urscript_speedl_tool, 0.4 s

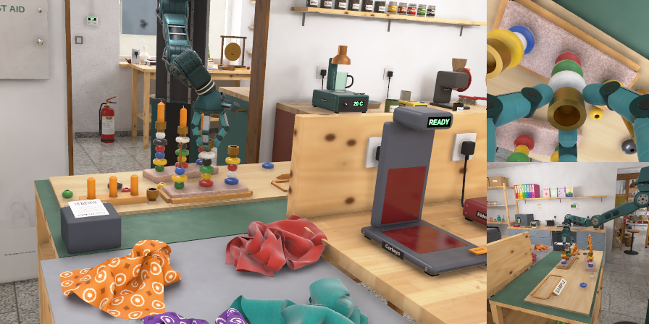R -83 351 1522, 0 100 0, -91 0 -42, 33, tips 0 -25 153, 21 12 153, -22 13 152. Base. Camera 525, 2 26 97, 100 -6 0

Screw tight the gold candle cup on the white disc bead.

speedl(in_tool([0.000, -0.001, 0.000, 0.00, 0.00, -0.08]), a=5)
rq_move(229)
set_thumb([0.000, 0.012, -0.006])
set_index([-0.017, -0.009, -0.010])
set_middle([0.015, -0.009, -0.008])
set_base([0.000, 0.000, 0.000])
